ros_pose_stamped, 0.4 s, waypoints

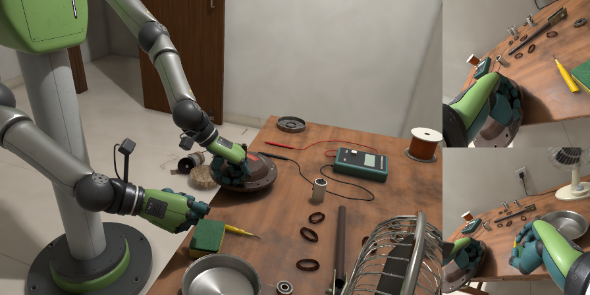R 731 -153 821, 8 86 -50, 100 -7 3, 5, tips 18 33 107, 18 61 108, 6 44 74, -10 40 66, -22 39 59. L 719 15 765, 8 3 -100, -91 -41 -9, 0, tips 17 -35 107, 18 -57 108, 6 -44 74, -10 -40 66, -22 -39 60. Camera 1103 -649 1318, -47 73 -50, 84 54 1
right_pose: {position: {x: 0.7312, y: -0.1531, z: 0.8208}, orientation: {x: -0.630, y: -0.596, z: -0.373, w: 0.330}}
right_gripper: {position: 0.0047}
right_thumb: {thumb_x: 0.0176, thumb_y: 0.0327, thumb_z: 0.1068}
right_index: {index_x: 0.0179, index_y: 0.0610, index_z: 0.1079}
right_middle: {middle_x: 0.0064, middle_y: 0.0436, middle_z: 0.0740}
right_ring: {ring_x: -0.0102, ring_y: 0.0405, ring_z: 0.0655}
right_little: {little_x: -0.0218, little_y: 0.0391, little_z: 0.0593}
left_pose: {position: {x: 0.7187, y: 0.0147, z: 0.7652}, orientation: {x: -0.840, y: 0.541, z: -0.026, w: 0.035}}
left_gripper: {position: 0.0000}
left_thumb: {thumb_x: 0.0173, thumb_y: -0.0352, thumb_z: 0.1067}
left_index: {index_x: 0.0185, index_y: -0.0566, index_z: 0.1079}
left_middle: {middle_x: 0.0059, middle_y: -0.0436, middle_z: 0.0738}
left_ring: {ring_x: -0.0098, ring_y: -0.0400, ring_z: 0.0661}
left_little: {little_x: -0.0216, little_y: -0.0390, little_z: 0.0597}

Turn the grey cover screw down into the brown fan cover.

right_pose: {position: {x: 0.7314, y: -0.1526, z: 0.8208}, orientation: {x: -0.630, y: -0.596, z: -0.373, w: 0.329}}
right_gripper: {position: 0.0048}
right_thumb: {thumb_x: 0.0177, thumb_y: 0.0318, thumb_z: 0.1068}
right_index: {index_x: 0.0180, index_y: 0.0614, index_z: 0.1078}
right_middle: {middle_x: 0.0063, middle_y: 0.0436, middle_z: 0.0737}
right_ring: {ring_x: -0.0102, ring_y: 0.0405, ring_z: 0.0657}
right_little: {little_x: -0.0216, little_y: 0.0390, little_z: 0.0592}
left_pose: {position: {x: 0.7194, y: 0.0167, z: 0.7661}, orientation: {x: -0.818, y: 0.574, z: -0.025, w: 0.035}}
left_thumb: {thumb_x: 0.0183, thumb_y: -0.0372, thumb_z: 0.1047}
left_index: {index_x: 0.0191, index_y: -0.0513, index_z: 0.1055}
left_middle: {middle_x: 0.0059, middle_y: -0.0436, middle_z: 0.0708}
left_ring: {ring_x: -0.0098, ring_y: -0.0401, ring_z: 0.0630}
left_little: {little_x: -0.0206, little_y: -0.0390, little_z: 0.0567}
